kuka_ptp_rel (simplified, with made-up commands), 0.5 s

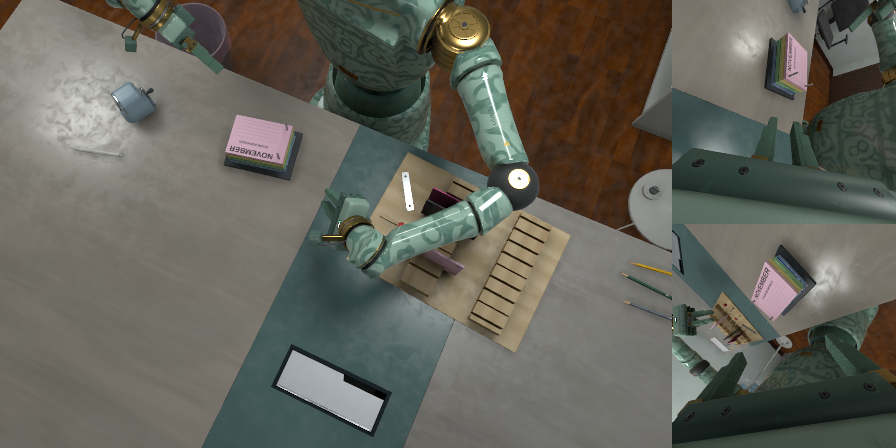R joints 86 65 -48 122 -89 103 -138, 415 -189 985, -12 62 -77, -28 -77 -58, 110. L joints 102 56 -91 91 -66 94 -64, 501 191 906, -33 -74 -58, -75 -17 63, 19. Torso joints 184. Base. Camera 765 429 1991, -20 -17 -96, -59 81 -2

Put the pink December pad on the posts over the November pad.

L: PTP_REL {A1 3.22, A2 16.58, A3 1.56, A4 7.48, A5 -10.64, A6 2.95, A7 -17.28}
